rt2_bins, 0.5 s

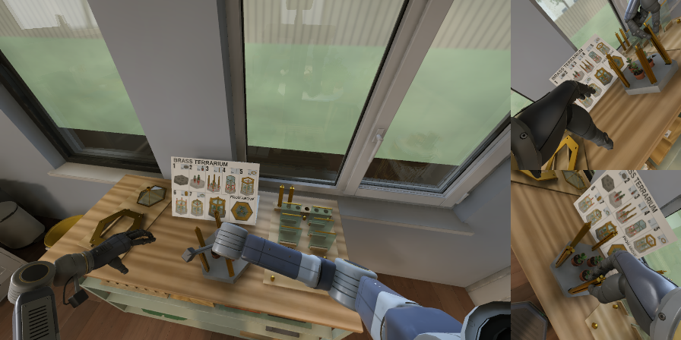R 425 62 175, -12 -5 -99, 96 25 -13, 6, tips 15 35 124, 24 54 126, 6 57 125, -10 43 56, -22 41 51. L 446 354 174, 26 -22 -94, -72 60 -34, 96, tips 15 12 123, 21 -106 124, 4 -106 125, -13 -107 122, -28 -104 102. Base. Camera 117 -6 802, 75 -7 -65, -9 -100 0

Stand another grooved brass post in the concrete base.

0 128 128 126 130 121 128 255 128 128 128 128 128 128 128 128 128 128 128 128 128 128 128 128 128 128 128 128 128 0 128 128 128 128 128 128 128 128 128 128 128 128 128 128 128 128 128 128
